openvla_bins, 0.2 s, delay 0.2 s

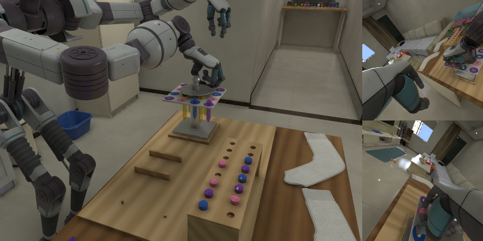R 107 -128 1120, 6 90 43, 88 15 -45, 6, tips 25 38 133, 27 74 135, 9 56 78. L 162 -389 1254, 1 89 45, -63 -34 70, 17, tips 22 -32 153, 23 -85 155, 9 -54 93. Base. Camera 571, -1 -89 -45

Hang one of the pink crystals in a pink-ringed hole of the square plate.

128 127 128 128 128 128 12 127 124 129 127 132 130 128 128 128 128 128 128 128 128 128 36 128 128 128 128 128 128 128 128 128 128 128 128
